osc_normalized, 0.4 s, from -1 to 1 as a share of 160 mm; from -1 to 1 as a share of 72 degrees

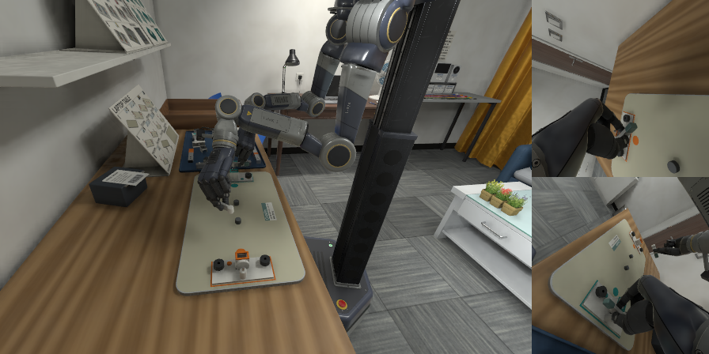R 420 53 868, 36 9 -93, -24 97 0, 0, tips 15 38 124, 16 56 125, 7 45 63, -10 43 56, -22 41 51. L 403 389 922, -33 16 -93, -42 -91 0, 0, tips 15 -37 124, 16 -55 126, 6 -45 63, -10 -42 56, -22 -42 51. Base. Camera 269 874 1298, 5 -86 -51, -99 -9 5

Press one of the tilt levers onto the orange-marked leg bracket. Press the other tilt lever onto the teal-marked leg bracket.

[0.000, 0.000, 0.000, 0.000, 0.000, 0.000, 0.99, -0.003, -0.019, 0.006, -0.003, 0.025, 0.006, 0.000, 0.001, 0.006, 0.001, -0.001, 0.007, 0.002, 0.000, 0.006, -0.213, 0.554, -0.120, -0.001, 0.002, 0.355, 1.00, 0.000, 0.000, 0.000, -0.001, -0.001, 0.001, 0.000, 0.000, 0.000, 0.001, -0.006, 0.000, 0.000, 0.000, 0.000, 0.000, 0.000, 0.000]
